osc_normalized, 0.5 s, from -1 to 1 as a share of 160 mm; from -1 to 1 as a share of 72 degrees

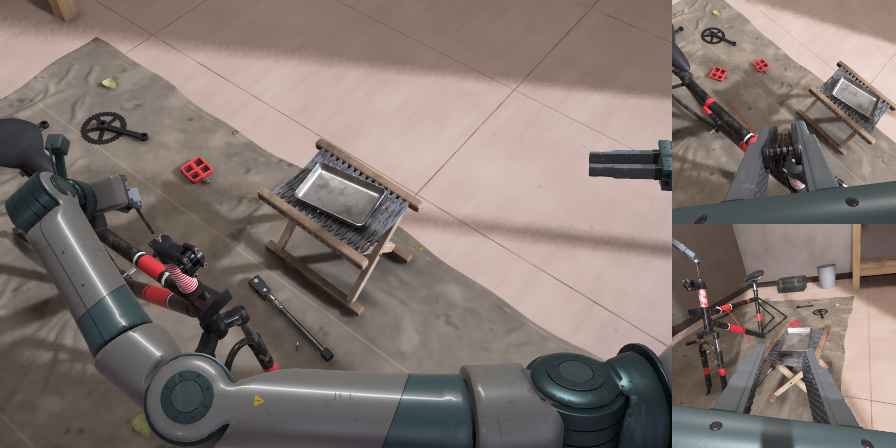R 649 -87 586, 33 91 -26, 85 -41 -33, 45. L 557 818 708, 62 -16 -77, 7 -97 25, 28. Camera -166 537 1596, 58 -7 -81, -11 -99 1

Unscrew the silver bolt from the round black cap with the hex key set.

[0.000, 0.000, 0.000, 0.000, 0.000, 0.000, 0.30, -0.004, 0.002, -0.015, -0.016, -0.027, -0.074, 1.00]
